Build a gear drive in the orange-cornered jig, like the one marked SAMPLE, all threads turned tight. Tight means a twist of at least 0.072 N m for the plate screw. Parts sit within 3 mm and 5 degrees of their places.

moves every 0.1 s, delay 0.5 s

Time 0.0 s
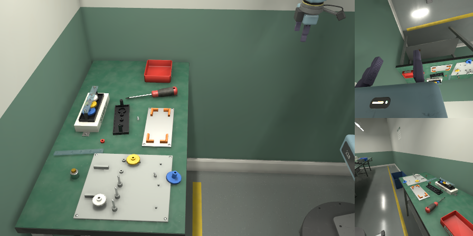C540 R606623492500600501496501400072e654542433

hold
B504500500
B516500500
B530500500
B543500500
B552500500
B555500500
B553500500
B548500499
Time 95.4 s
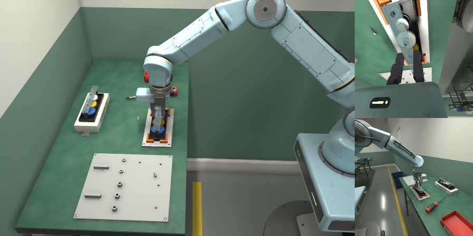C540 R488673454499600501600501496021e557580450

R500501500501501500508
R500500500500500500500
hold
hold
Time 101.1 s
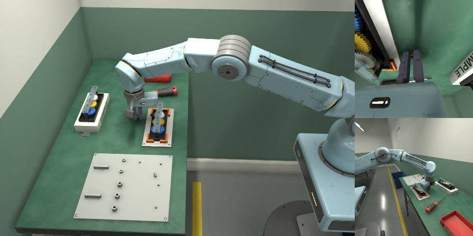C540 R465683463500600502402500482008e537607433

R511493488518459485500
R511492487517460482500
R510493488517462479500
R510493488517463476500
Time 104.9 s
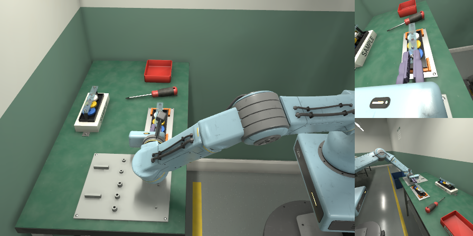C540 R485671438504519598600501496008e544609373

hold
R500499500
R501499500
hold
hold
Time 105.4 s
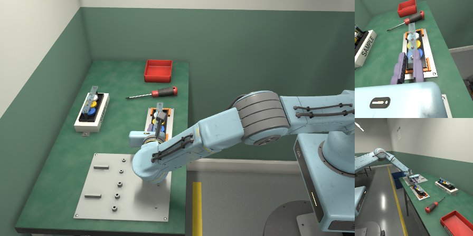C540 R485671438504519598600501496016e544609373

hold
R500498500500500500497
R500497500497500500500
R501499501485500500500
R500500502473498500500
R499499503469489499500
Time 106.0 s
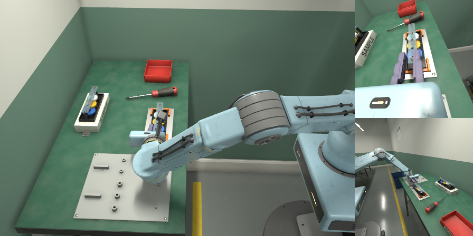C540 R486670438504519598600501496016e544609373

R499500501471479498500
R500501500472475496500
R500502500472474494500
R499503500474474492500
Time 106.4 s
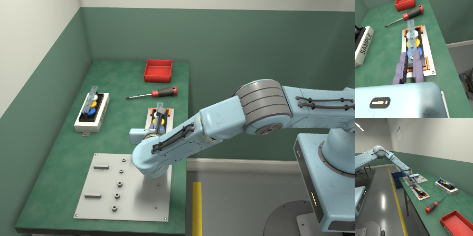C540 R486670438503534594600500497013e545604376

R499502500478476490500
R499502500481478488500
R499503500481478487500
R499502501483479487500
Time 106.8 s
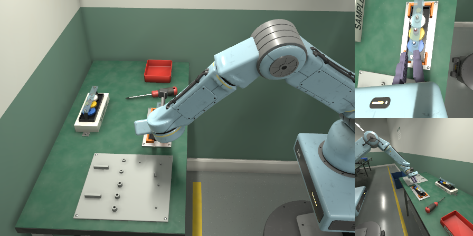C540 R485670439481570569596499527013e552580394

R499502501485480486500
R500503500486480484500
R500504501488475484500e494527549
R499504501492465486500e494533551
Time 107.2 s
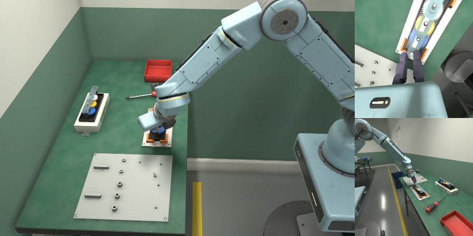C540 R485671438475590535580499559013e557570418

R499503501495467491500e495529539
R499502500497483496500
R500501499499495498487
hold
